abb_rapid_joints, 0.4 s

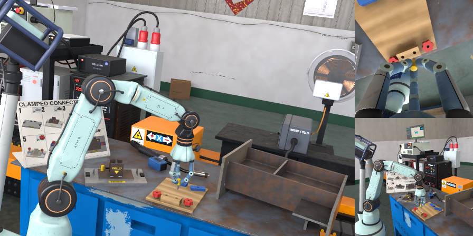R joints 48 6 98 9 69 91, 303 -309 1012, 0 0 -100, -78 -63 0, 11, tips 0 -12 146, 10 6 146, -13 8 146. Torso joints 155. Base. Camera -982 -718 1624, 91 32 -26, 36 -92 13
MoveAbsJ [47.6,5.5,98.3,9.0,68.7,90.9], vmax, fine, tool0;
g_MoveTo 10.6;
Set_thumb [0.0,-12.4,146.2];
Set_index [10.4,6.0,146.2];
Set_middle [-13.4,7.7,145.9];
Set_torso [155.0];
Set_base [0.0,0.0,0.0];

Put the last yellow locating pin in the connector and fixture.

MoveAbsJ [37.3,1.0,98.5,7.1,72.0,89.6], vmax, fine, tool0;
g_MoveTo 0.0;
Set_thumb [0.0,-4.3,142.1];
Set_index [0.3,0.5,140.9];
Set_middle [-3.4,1.1,140.1];
Set_base [-0.1,0.1,0.0];
